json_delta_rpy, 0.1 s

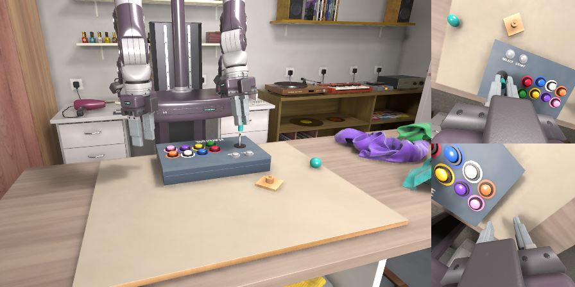R 396 -182 108, 0 1 -100, 80 -60 -1, 45. L 409 98 139, 26 5 -97, 17 -99 -1, 13. Base. Camera 1133 -192 353, -90 26 -34, 28 96 0

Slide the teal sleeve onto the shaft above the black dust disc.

{"left": {"grip": 0.00}}
